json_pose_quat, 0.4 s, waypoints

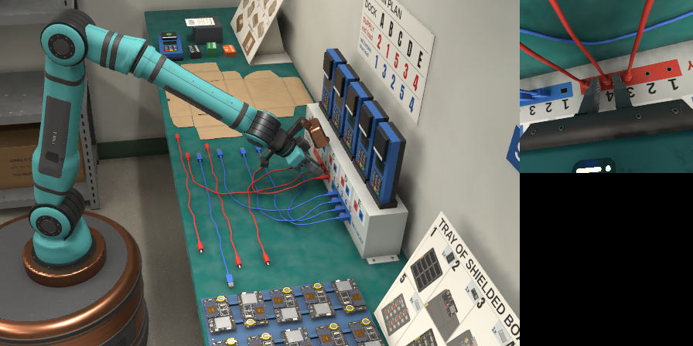R 820 -200 51, 75 0 -66, 0 100 0, 21. Base. Camera 305 -1656 1098, 19 80 -57, 98 -21 3
{"arm": {"position": [0.820, -0.200, 0.051], "rotation": [0.412, -0.001, 0.911, 0.001], "gripper": 0.021}, "base": [0.000, 0.000, 0.000]}

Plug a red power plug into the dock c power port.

{"arm": {"position": [0.812, -0.200, 0.065], "rotation": [0.411, -0.009, 0.912, 0.005], "gripper": 0.026}}
